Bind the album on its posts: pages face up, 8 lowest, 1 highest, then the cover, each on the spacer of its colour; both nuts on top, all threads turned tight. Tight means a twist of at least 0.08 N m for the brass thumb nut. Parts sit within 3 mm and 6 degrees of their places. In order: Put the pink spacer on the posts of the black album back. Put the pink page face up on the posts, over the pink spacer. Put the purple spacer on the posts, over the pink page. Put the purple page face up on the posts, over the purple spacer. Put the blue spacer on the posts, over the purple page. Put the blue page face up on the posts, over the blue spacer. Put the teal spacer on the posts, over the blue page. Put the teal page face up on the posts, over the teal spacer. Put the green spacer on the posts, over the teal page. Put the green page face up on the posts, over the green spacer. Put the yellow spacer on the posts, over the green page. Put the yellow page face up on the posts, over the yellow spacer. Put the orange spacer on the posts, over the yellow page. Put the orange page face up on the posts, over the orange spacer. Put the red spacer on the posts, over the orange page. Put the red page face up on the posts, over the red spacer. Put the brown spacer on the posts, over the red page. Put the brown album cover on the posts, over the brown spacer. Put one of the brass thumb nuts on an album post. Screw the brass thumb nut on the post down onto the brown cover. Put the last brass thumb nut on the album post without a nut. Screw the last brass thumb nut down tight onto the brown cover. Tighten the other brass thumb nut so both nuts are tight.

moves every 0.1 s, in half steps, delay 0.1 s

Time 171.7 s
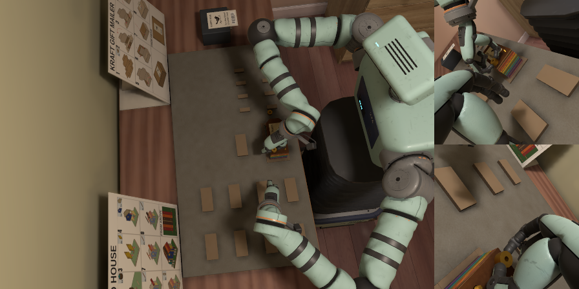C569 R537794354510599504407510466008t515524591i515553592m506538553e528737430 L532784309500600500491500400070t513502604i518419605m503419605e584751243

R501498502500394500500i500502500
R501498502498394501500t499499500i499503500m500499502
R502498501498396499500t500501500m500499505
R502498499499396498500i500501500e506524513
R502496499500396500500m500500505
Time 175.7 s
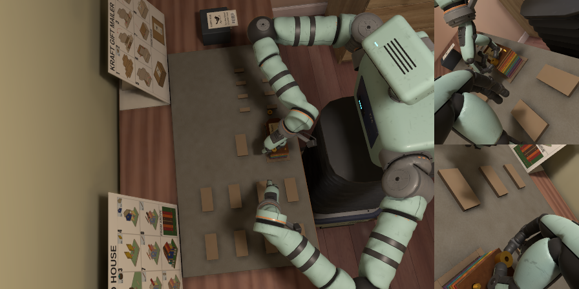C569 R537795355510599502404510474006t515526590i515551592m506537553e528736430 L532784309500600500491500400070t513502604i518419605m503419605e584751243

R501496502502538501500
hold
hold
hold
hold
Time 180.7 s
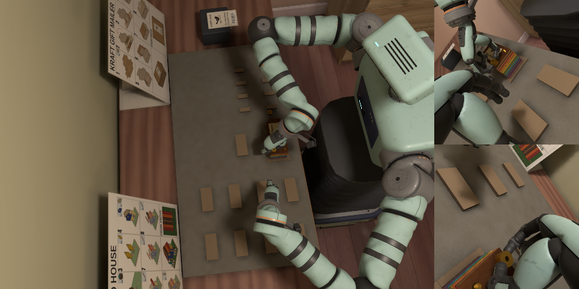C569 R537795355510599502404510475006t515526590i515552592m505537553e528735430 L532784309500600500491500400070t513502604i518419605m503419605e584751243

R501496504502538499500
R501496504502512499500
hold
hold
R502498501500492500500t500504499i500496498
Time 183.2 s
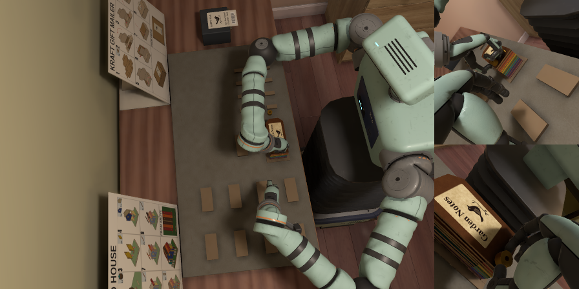C569 R537795354490600498598510517010t514523590i515556592m505537562e529748420 L532784309500600500491500400070t513502604i518419605m503419605e584751243

hold
hold
R501498502
hold
Rt500502500i500497499
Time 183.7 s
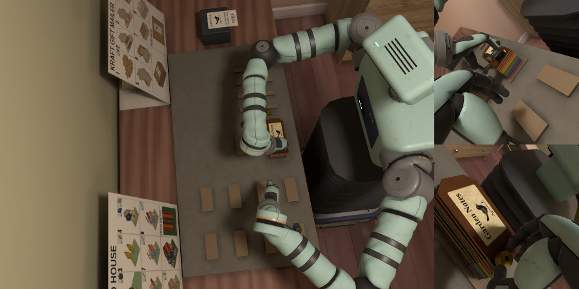C569 R537794354490599497596510527010t514523590i515556592m505537562e529747417 L532784309500600500491500400070t513502604i518419605m503419605e584751243

Rt500505500i500494500
hold
R503498503500506500500t501500500i500499500
R502498501500518500500t500500499i500498498
R501498502500540500500t501503498i501496497m500500498
R501498502500564500500t500506497i501495497m500500497
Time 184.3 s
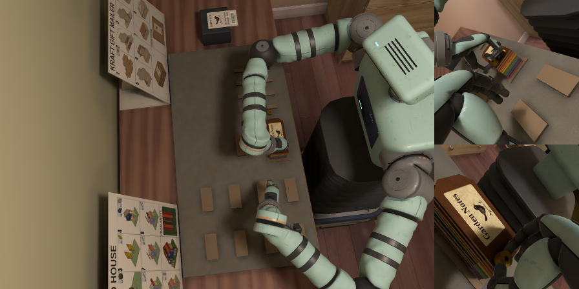C569 R537794354490599498597510521007t515525591i515552592m505537562e529747418 L532784309500600500491500400070t513502604i518419605m503419605e584751243

R501498502500584500500
R501496502498598501500t501506498i501494498m500500497
R501496502498604501500
R499498502500606500500m500500497
R499498504500606500500
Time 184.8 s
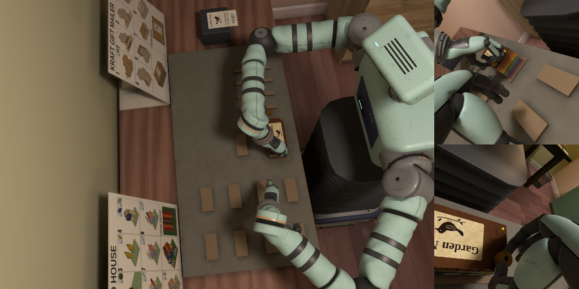C569 R537795354491599506582511444006t514526590i515552591m505537558e529750433 L532784309500600500491500400070t513502604i518419605m503419605e584751243

R501498504498606501500e508490554
R501498504498606501500m500500498
R501498504498606501500
R501498504500604500500e499480504
R503498503500604500500m500501498
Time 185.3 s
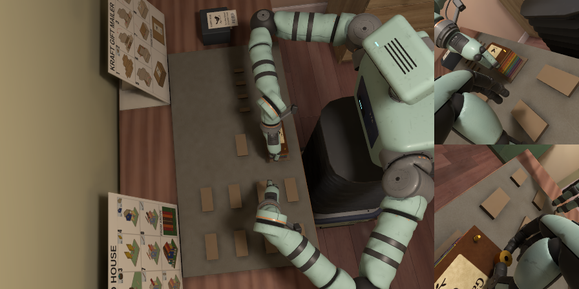C569 R537795354500599510497510401006t515526590i515551591m505537555e530745446 L532784309500600500491500400070t513502604i518419605m503419605e584751243

R503498503501606502500
R503498503501606502500
R503498503501606502500
R503498503501604502500
R503496503501588502500
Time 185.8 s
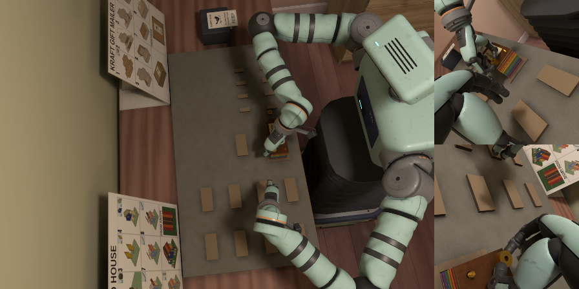C569 R537795355509599505415511449006t515526590i515551591m505538553e528737434 L532784309500600500491500400070t513502604i518419605m503419605e584751243

R502496501501568502500
R501496502501538502500
hold
hold
R501498502502492499500t500504498i500496498
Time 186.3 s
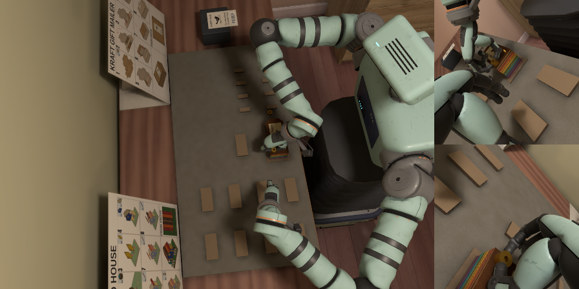C569 R537795355510600500401510497006t515526590i515551592m505538553e528727421 L532784309500600500491500400070t513502604i518419605m503419605e584751243

R501498502502480499500t500501499i500499499
R502496501500456500500t500499500i500501500
R502498501500432500500t500499500i500502500
R501498502500414500500t500498500i500502500
R501498502500402500500t500498500i500502500
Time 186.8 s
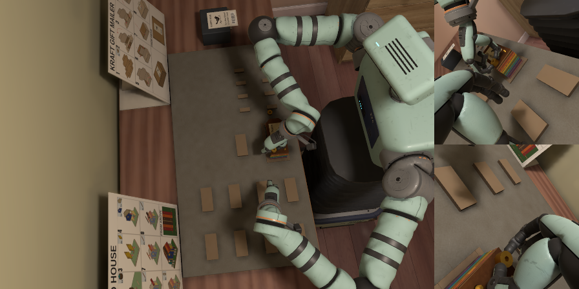C569 R537795354509599504407510466008t515525590i515553592m505538553e528733429 L532784309500600500491500400070t513502604i518419605m503419605e584751243

R502498501498396501500t499498500
R502498499498396499500t499500500i500502500m500499502e513540557
R502496499499396498500m500499505
R500496500500396500500
R502498499498396501500m500500505e501524498
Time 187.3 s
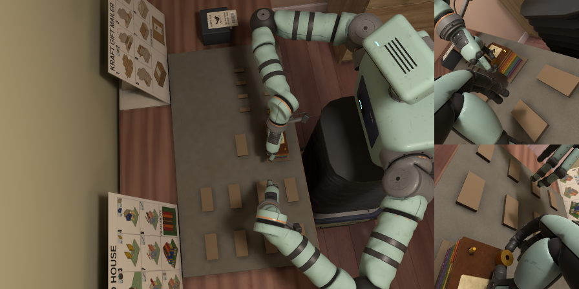C569 R537795355503599511475511404011t514523590i515556592m505537555e530744445 L532784309500600500491500400070t513502604i518419605m503419605e584751243

R502498499498396499500m500500505
R504496501499396498500
R504496501500396500500
R504496501500396500500m500500501
R504496501500396500500
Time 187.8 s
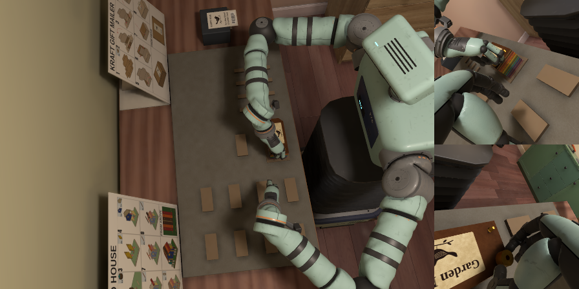C569 R537795354493599508566510426011t514523590i515556592m505537562e529749438 L532784309500600500491500400070t513502604i518419605m503419605e584751243

R504498501500396500500
R505498503500400500500
R503496503501414502500
R503496503501434502500
R503498503501464502500
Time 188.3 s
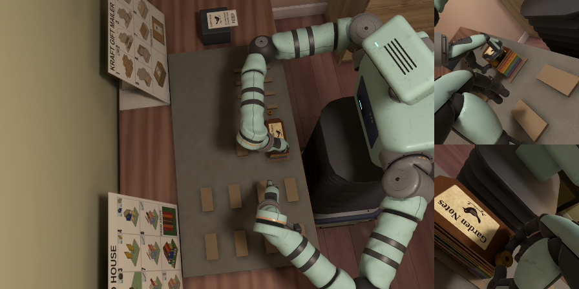C569 R537794354491600499599509509010t514523590i515556592m505537562e528747420 L532784309500600500491500400070t513502604i518419605m503419605e584751243

R501498504501488502500
hold
hold
R504498501t501503500i500497500
Rt501505500i500495500
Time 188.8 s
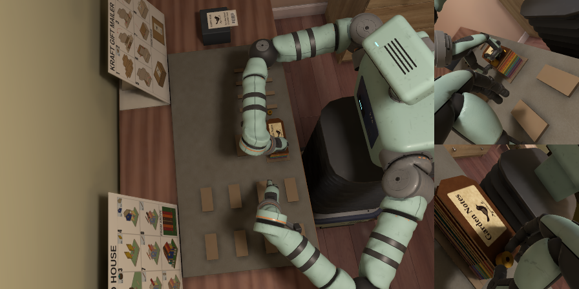C569 R537794354490599498596510526010t514523590i515556592m505537562e529746417 L532784309500600500491500400070t513502604i518419605m503419605e584751243

R502498501500506500500i500495500
R502498501500518500500t500498500i501495500
R502498501500540500500t500499499i500499499
R501498502498564501500t500503498i500497498m500500499
R499498502498584501500t501506497i501496497m500500497
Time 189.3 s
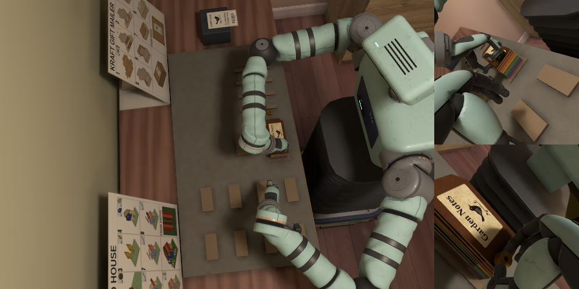C569 R537795353490599500599510510008t514524591i515551592m505537562e528747420 L532784309500600500491500400070t513502604i518419605m503419605e584751243

R499496502500598500500t501506498
R499496502500602500500t501506498i501494498m500500497
R501498504498604501500m500500497
R501498504498604501500e509498562
R501498504500604500500m500500497
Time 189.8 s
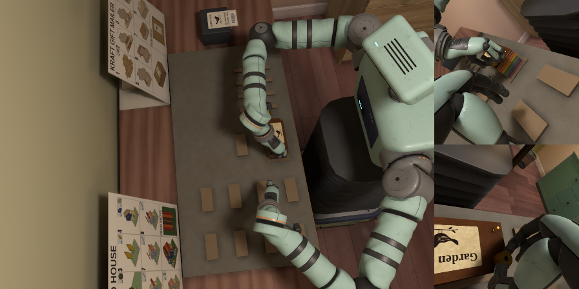C569 R537795354493599508569511428006t515526590i515552592m505537558e529748437 L532784309500600500491500400070t513502604i518419605m503419605e584751243

R499498504500604500500
R501498504498604501500e503478524
R502498506498604501500m500500498
R501498504500604500500
R501498504501606502500
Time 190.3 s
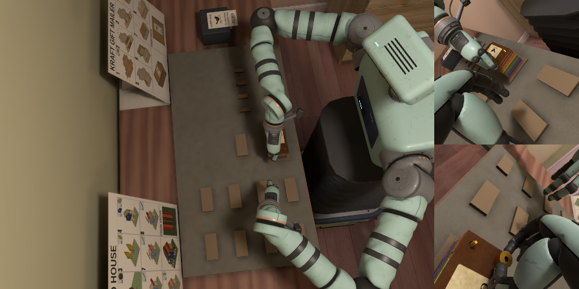C569 R537795354503599510478510403006t515526590i515552592m505537555e530743446 L532784309500600500491500400070t513502604i518419605m503419605e584751243

R503498503501606502500i501494497m500501499
R503498503501604502500
R503498503501602502500
R503496503501588502500
R502496501501566502500
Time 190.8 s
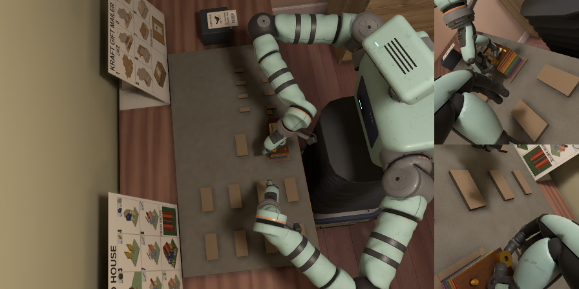C569 R537795355510599503407510465006t515526590i515551591m505538553e528732430 L532784309500600500491500400070t513502604i518419605m503419605e584751243

R501496502502538501500
hold
hold
hold
R501496502500492500500t500503499i500497499
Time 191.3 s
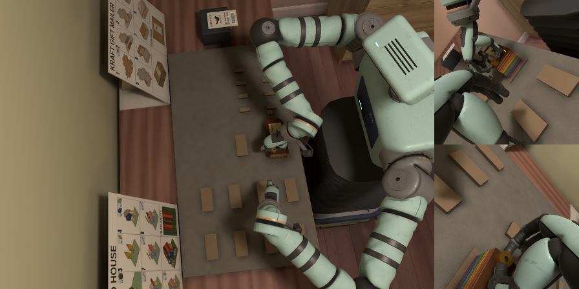C569 R537795355510599501401510496006t515526590i515551592m505538553e529726421 L532784309500600500491500400070t513502604i518419605m503419605e584751243

R501496502500480500500t499500500i500500501
R502498501500456500500t500499500i500501500
R502498501500432500500t500498500i500502500
R501498502499414498500t500497500i500502499
R501498502499404498500i500502499
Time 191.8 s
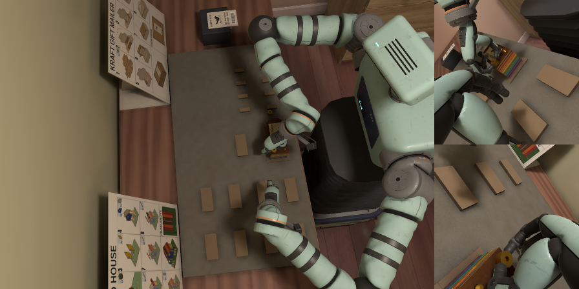C569 R537795354509599504407510465009t515524590i515553592m505538553e528732429 L532784309500600500491500400070t513502604i518419605m503419605e584751243

R501498502498398501500
R502498501498396501500t500501500i500502500m500499503e513540555
R504498499498396501500m500500505
R502498499499396498500m500500505
R502496499499398498500m500500505
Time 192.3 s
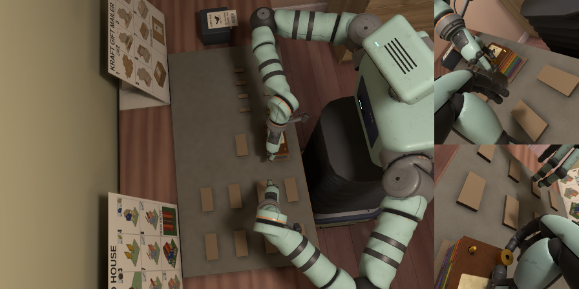C569 R537795354502599510475511404011t515523591i515556591m505537556e530743445 L532784309500600500491500400070t513502604i518419605m503419605e584751243

R502496499498398501500m500499504e497528478
R502496499498396501500
R504498501500396500500m500500502
R504498501500396500500
R504496501500396500500
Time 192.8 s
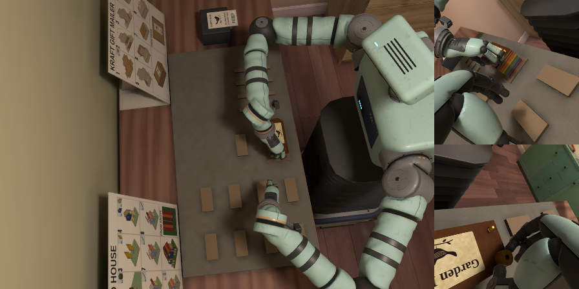C569 R537795354493599508566510426010t515523591i515556591m505536562e529748438 L532784309500600500491500400070t513502604i518419605m503419605e584751243

R505496503500396500500
R505496503500400500500
R503498503501416502500
R503498503501436502500
R503496503501464502500
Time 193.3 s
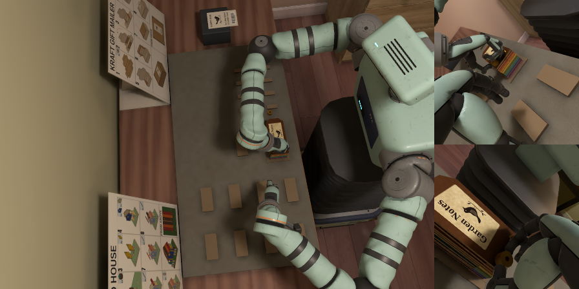C569 R537795354490600499599510508011t515523591i515556591m505537562e528747421 L532784309500600500491500400070t513502604i518419605m503419605e584751243

R501498504501488502500
hold
hold
R504496501t500502500i500497500
R504496499500502500500t500505500i500495500
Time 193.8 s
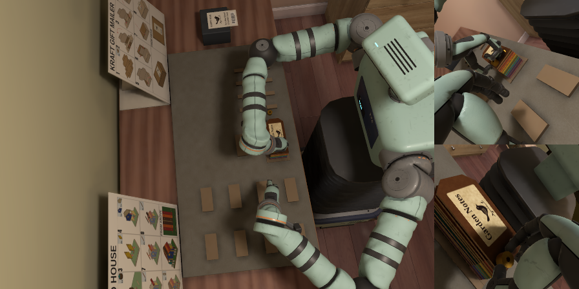C569 R537795354490599497596510525011t515523591i515556592m505537562e529746418 L532784309500600500491500400070t513502604i518419605m503419605e584751243

R502496501500506500500
R502498501500516500500t500499500i501495500
R502498501500540500500t500499499i500499499
R501498502500564500500t500502498i500497498m500500499
R499498502500584500500t501506497i501496497m500500497
